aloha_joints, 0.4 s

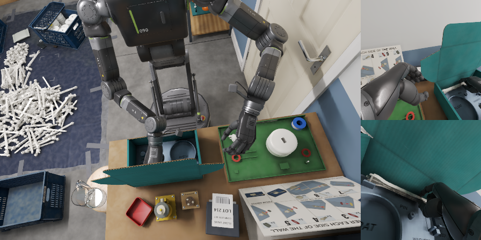R joints 32 6 -45 77 -26 -62 65, 604 -64 870, 41 -6 -91, 89 -20 41, 0, tips 18 56 116, 23 78 127, 5 36 72, -9 33 67, -20 34 62. L joints 44 51 -37 98 69 -45 36, 568 214 1060, 16 -59 -79, -98 2 -22, 34, tips 15 -22 124, 21 -71 126, 4 -72 126, -13 -72 121, -27 -74 110. Torso joints 375. Base. Camera 790 110 1776, -43 -6 -90, 10 99 -11
[0.768, 0.896, -0.654, 1.702, 1.208, -0.794, 0.629, 0.36, 0.015, -0.022, 0.124, 0.021, -0.071, 0.126, 0.004, -0.072, 0.126, -0.013, -0.072, 0.121, -0.027, -0.074, 0.110, 0.561, 0.105, -0.786, 1.352, -0.460, -1.085, 1.142, 0.00, 0.018, 0.056, 0.116, 0.023, 0.078, 0.127, 0.005, 0.036, 0.072, -0.009, 0.033, 0.067, -0.020, 0.034, 0.062, 0.375, 0.000, 0.000, 0.000]

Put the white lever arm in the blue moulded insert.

[0.769, 0.895, -0.655, 1.699, 1.208, -0.794, 0.627, 0.36, 0.015, -0.022, 0.124, 0.021, -0.071, 0.126, 0.004, -0.072, 0.126, -0.013, -0.072, 0.121, -0.027, -0.074, 0.110, 0.560, 0.104, -0.786, 1.339, -0.464, -1.076, 1.148, 0.00, 0.020, 0.056, 0.118, 0.022, 0.069, 0.126, 0.005, 0.035, 0.073, -0.009, 0.032, 0.068, -0.018, 0.033, 0.063, 0.374, 0.000, 0.000, 0.000]
